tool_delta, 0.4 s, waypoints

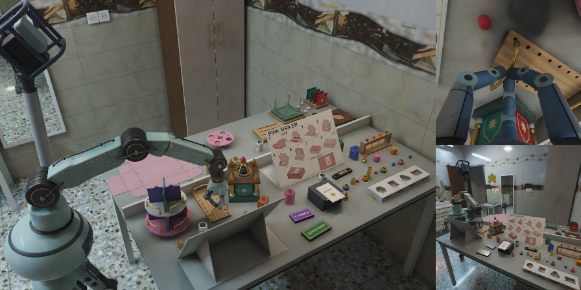R -44 1197 1290, 0 100 0, -45 0 89, 3, tips 0 -13 146, 7 5 145, -5 4 146. Base. Camera 1271, -2 56 83, 100 4 0

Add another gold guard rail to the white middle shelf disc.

R520517342501503531497t500509495i492494495m508493495 B500500500
